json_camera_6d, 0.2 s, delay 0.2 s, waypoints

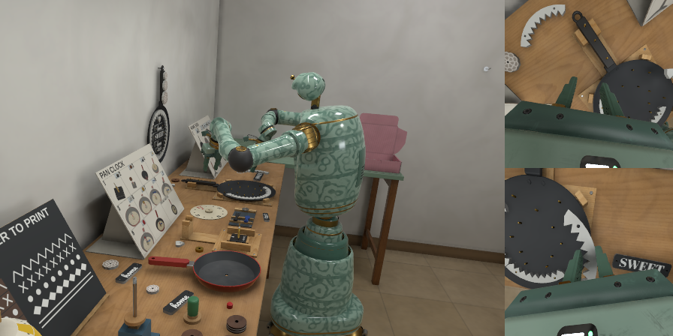R -2 4 1963, -37 91 20, -22 -30 93, 24. L -188 -2 1754, -26 81 53, 83 -9 55, 43. Base. Camera 631, 8 -96 -28
{"right": {"position": [-0.002, 0.004, 1.963], "rotation": [-0.903, -0.298, -0.310, -0.221, -0.298, 0.929], "gripper": 0.024}, "left": {"position": [-0.188, -0.002, 1.754], "rotation": [-0.493, -0.580, 0.649, 0.831, -0.091, 0.549], "gripper": 0.043}, "base": [0.000, 0.000, 0.000]}

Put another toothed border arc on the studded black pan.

{"right": {"position": [-0.015, 0.040, 1.940], "rotation": [-0.923, -0.384, -0.016, 0.097, -0.273, 0.957], "gripper": 0.020}, "left": {"position": [-0.188, -0.002, 1.754], "rotation": [-0.487, -0.580, 0.653, 0.835, -0.090, 0.542], "gripper": 0.043}, "base": [0.000, 0.000, 0.000]}
